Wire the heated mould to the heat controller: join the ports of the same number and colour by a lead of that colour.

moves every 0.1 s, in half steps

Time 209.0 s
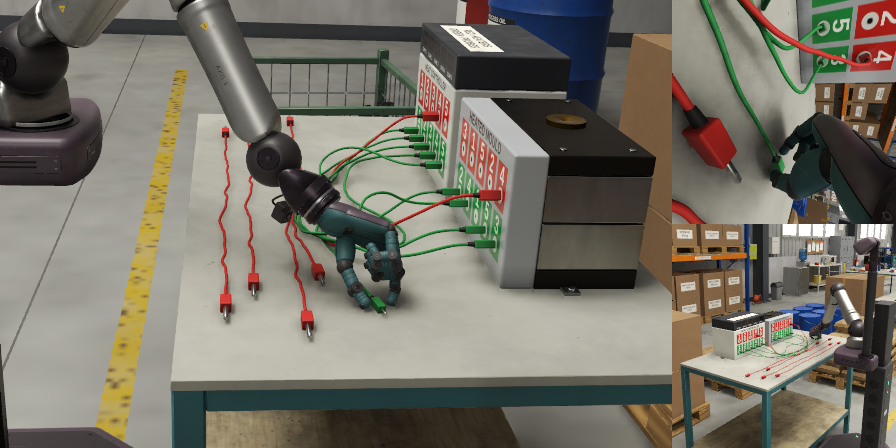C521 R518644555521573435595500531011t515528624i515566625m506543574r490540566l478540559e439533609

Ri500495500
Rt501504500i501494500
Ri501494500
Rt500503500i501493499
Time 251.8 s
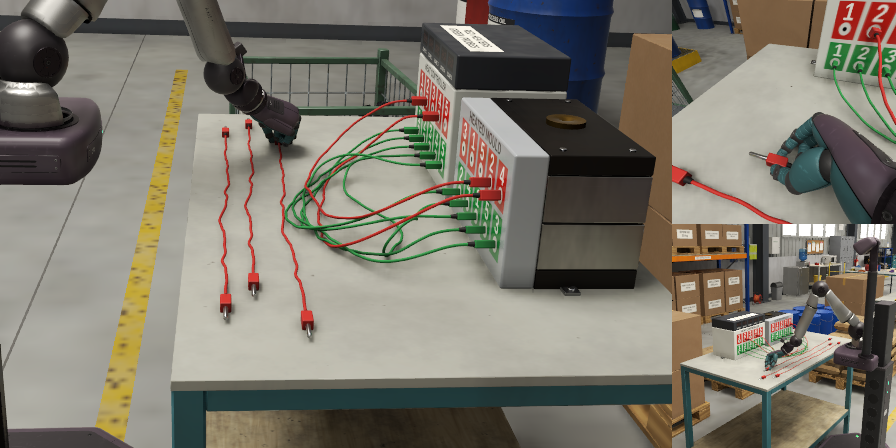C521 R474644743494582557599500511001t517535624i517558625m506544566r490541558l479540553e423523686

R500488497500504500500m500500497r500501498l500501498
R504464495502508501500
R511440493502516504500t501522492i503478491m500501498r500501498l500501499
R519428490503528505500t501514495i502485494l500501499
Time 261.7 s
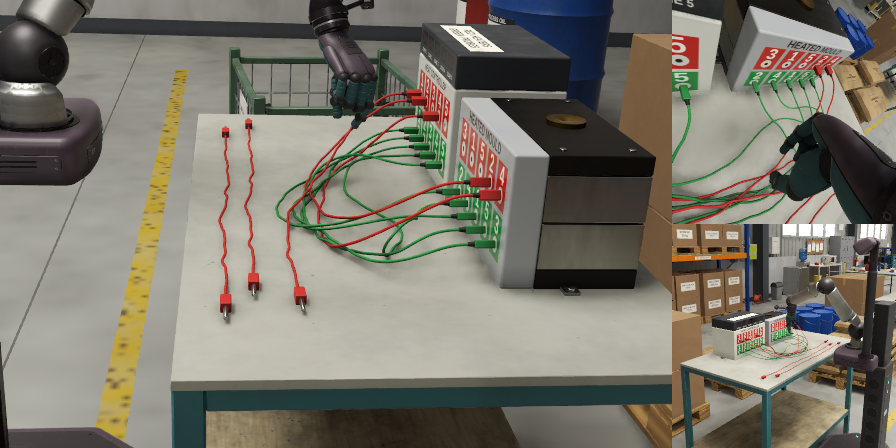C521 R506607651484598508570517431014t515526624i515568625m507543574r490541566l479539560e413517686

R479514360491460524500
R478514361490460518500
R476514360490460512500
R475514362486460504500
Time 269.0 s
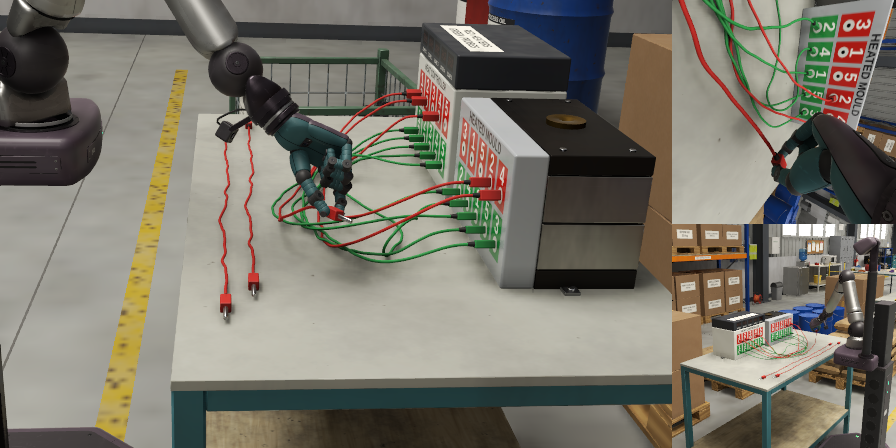C521 R502620579528568432581522555003t515534624i516559626m507545563r490543556l478542551e415509621

R522460542490470518500e429510401
R519462539490472515500e437518400
R521462546493468515500t502515495i503484494e451526409
R526460559491464516500t502513496i503486495e466530419
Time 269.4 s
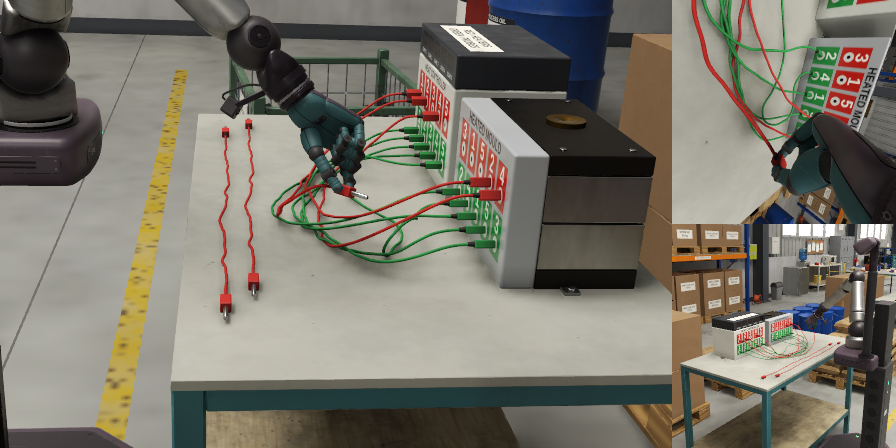C521 R505614586532567433568533566003t515534624i516559626m507545563r490543556l478542551e405511606

R532460568494458516500t502512496i502488496e481536426
R535462576496454515500e494542432
R537470581497452510500t501514495i501486494e506546437
R537478583500450506500t501512496i501488496e515552439
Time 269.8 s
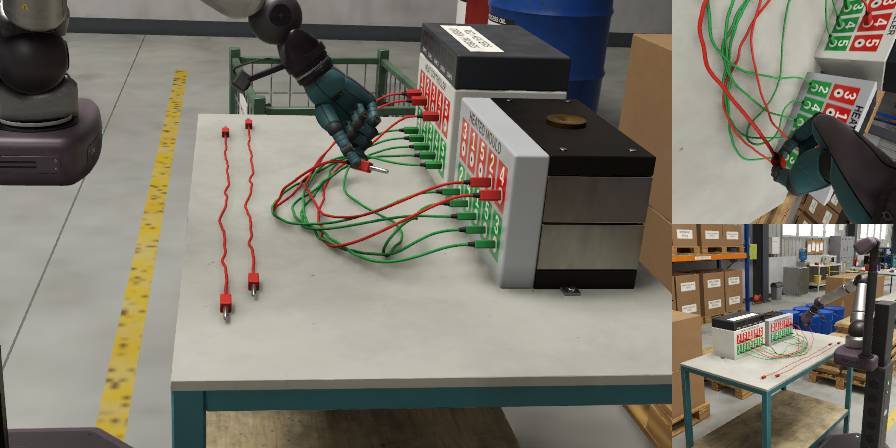C521 R511608598542568440546541579003t515534624i516559626m507545563r490543556l478542551e403518595

R539488587502450501500t501514496i502486495e523556441
R539498587505450497500t502517494i503483494e530564442
R542506587508452494500t502519493i503480492
R545510587511452493500t503521492i504478491
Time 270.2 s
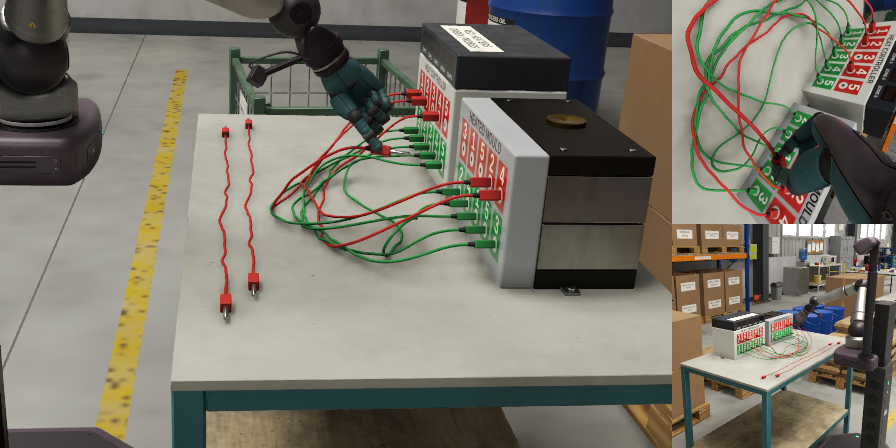C521 R519607613557569455522539589002t515534624i516559626m507545563r490543556l478542551e407527585

R553514581509454492500t503523491i505476490
R560518571508456494500t503521492i504478491
R567522551505464494500t502518493i503481492
R571524531504472495500t501511496i502488496m500501499
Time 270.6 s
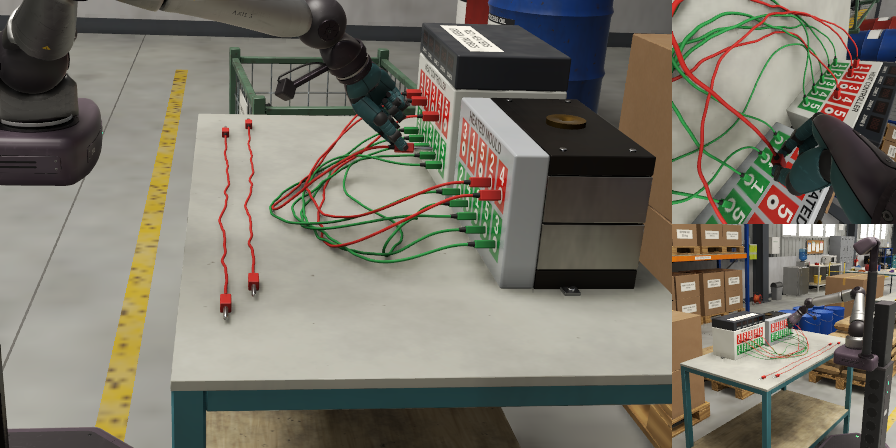C521 R529610625569568475500535594002t515535624i516559626m507545563r490543556l478542551e418542579

R567524514503480497500t501511497
R561522505501486498500
R548516501500490500500
R528510500
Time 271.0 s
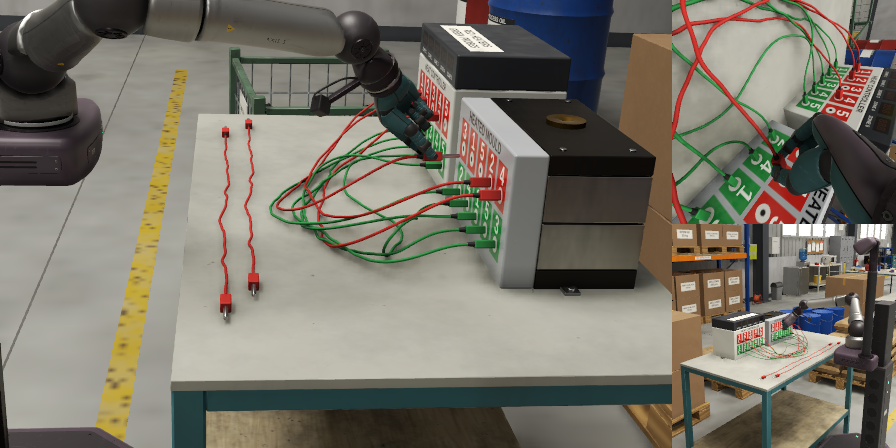C521 R540614627571568482491533594004t515534624i516559626m507546562r490543556l478542551e427553579

hold
hold
hold
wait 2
R502496501500504503500
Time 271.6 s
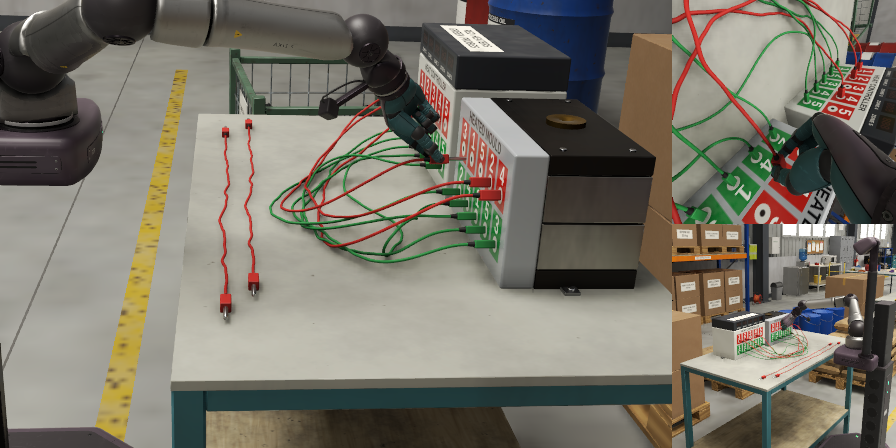C521 R541615627572568483490534594004t515534624i516559626m507546562r490543556l478542551e429554579

R506494502499506504500
R509494502499506504500
R510496503
R510498503
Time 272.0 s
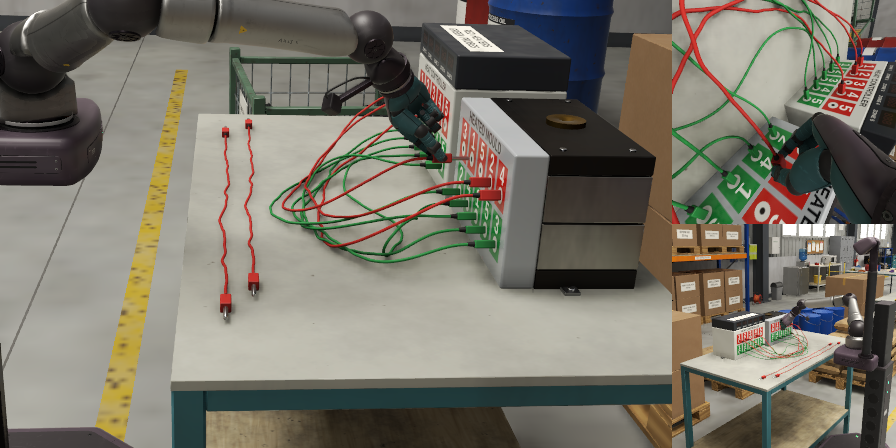C521 R543614627570569481492534594004t515534624i516559626m507546562r490543556l478542551e431553581

R512498502
R514498502
R519498503
R516498503500500500500
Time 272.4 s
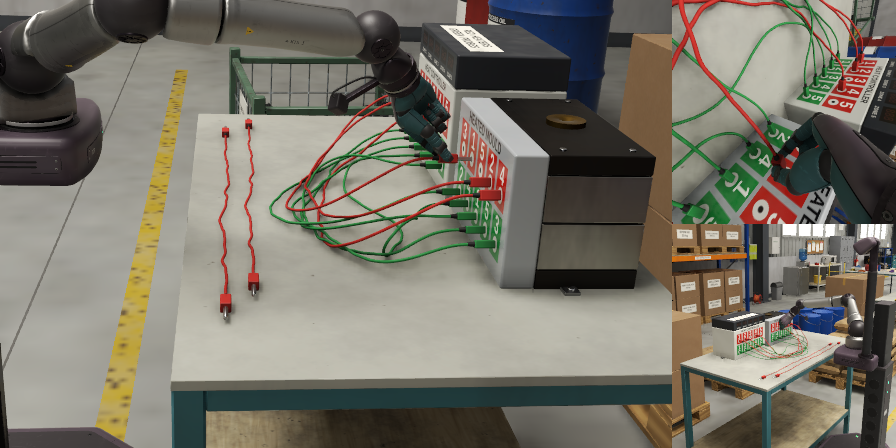C521 R545614628569569481492534594004t515534624i516559626m507546562r490543556l478542551e433554582

hold
Rt502514496m500499501
Rt502516494i502485494
Rt502519493i503482493
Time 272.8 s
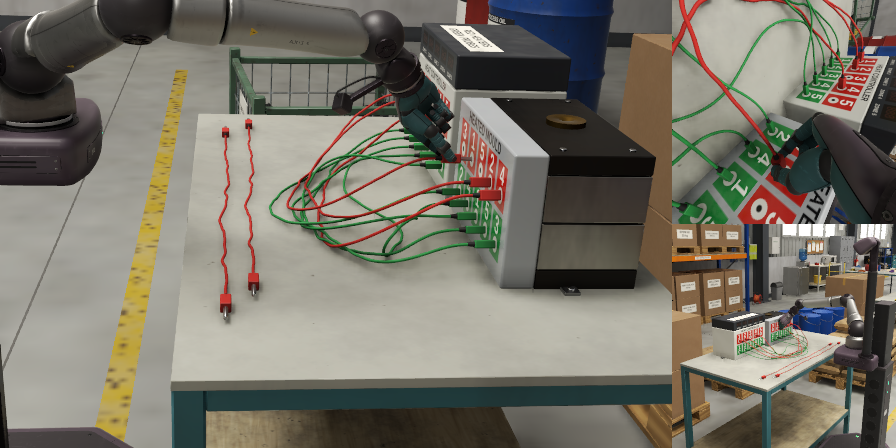C521 R546614628569570481492534594003t516534624i516559626m507545563r490543556l478542551e434554583

Rt502521492i503480492
R504498501t504530487i506470486
R511498499t504534483i507466482
R520498498t504535483
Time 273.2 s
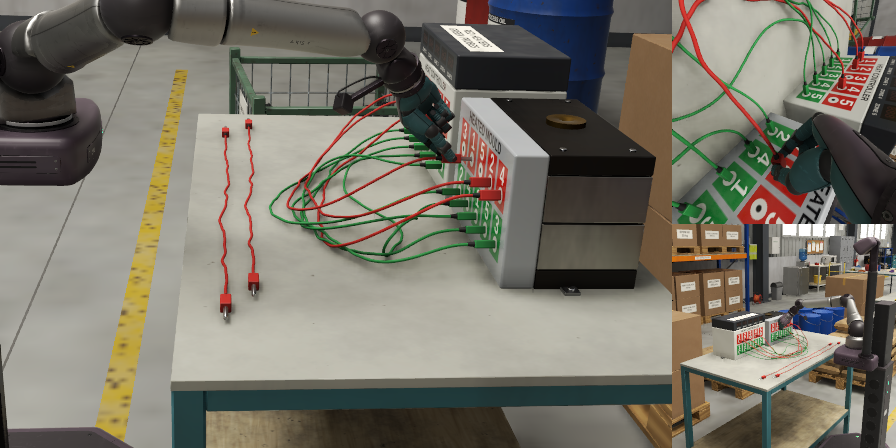C521 R547614628569570481492534594002t516535624i516558626m507545563r490543556l478542551e434555583

R525498498
R525496498i507465481
R528494498
R534496497
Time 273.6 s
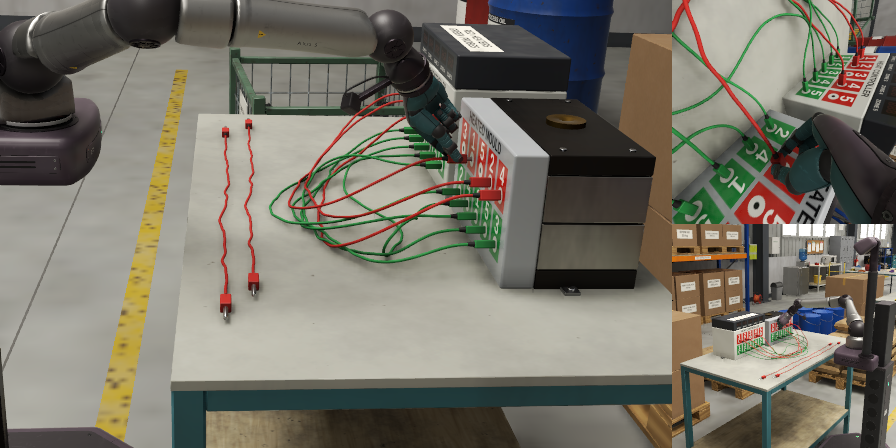C521 R550614628569570481492534594001t517536624i516559626m507545563r490543556l478542551e437556585

R535496498
R530496499
hold
R518498497
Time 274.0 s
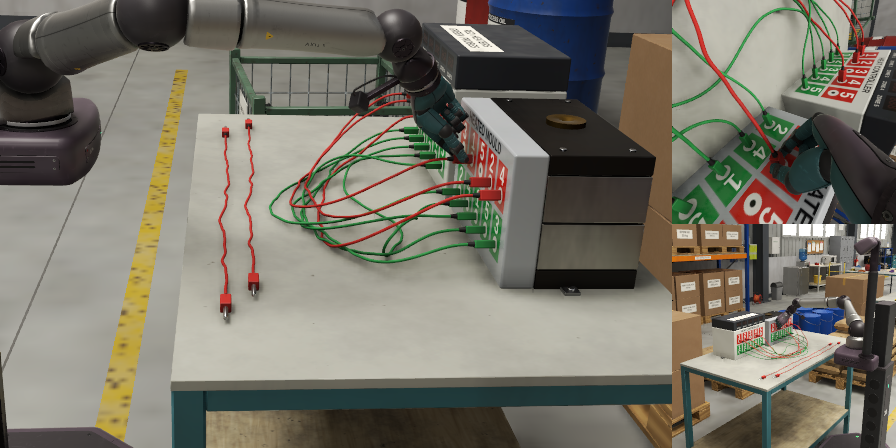C521 R552614628568571481491534594001t519536624i517559626m507545563r490543556l478542551e439557587

R504500498e500506494
R498502499
hold
hold
